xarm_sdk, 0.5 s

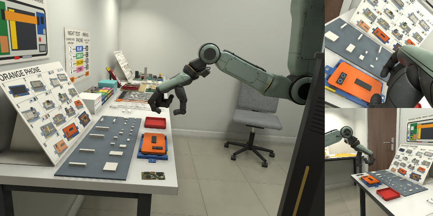R 288 334 125, 0 0 -100, 58 81 0, 25, tips 22 25 128, 22 88 130, 8 52 89, -13 48 79. Base. Camera -387 771 376, 82 -50 -27, -50 -86 8
arm.set_servo_cartesian([287.6, 333.6, 125.4, 179.9, -0.3, 144.5])
arm.set_gripper_position(188)
arm.move_thumb(21.9, 25.4, 128.3)
arm.move_index(22.2, 87.7, 130.2)
arm.move_middle(8.3, 52.2, 89.3)
arm.move_ring(-13.4, 48.1, 79.4)
base.move(0.0, 0.0, 0.0)

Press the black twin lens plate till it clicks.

arm.set_servo_cartesian([291.8, 328.5, 127.8, 180.2, 0.0, 144.0])
arm.set_gripper_position(199)
arm.move_thumb(22.0, 24.7, 128.3)
arm.move_index(22.2, 88.3, 130.2)
arm.move_middle(8.3, 52.3, 88.9)
arm.move_ring(-13.4, 48.2, 79.1)
